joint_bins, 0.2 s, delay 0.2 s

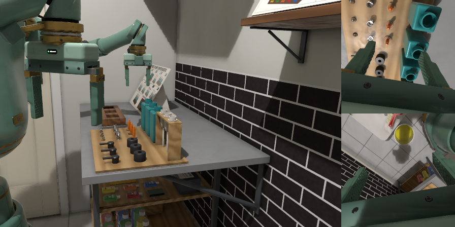R joints 57 61 -38 123 145 -150 44, 385 -314 257, -1 0 -100, -94 34 0, 110. L joints 60 56 -42 100 127 -140 7, 471 363 227, 0 -1 -100, 98 18 0, 74. Torso joints 363. Base. Camera 536 -784 375, 6 97 -23, 100 -6 3

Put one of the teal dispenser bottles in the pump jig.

128 128 128 128 128 128 128 255 124 120 138 104 108 135 103 172 128 128 128 128
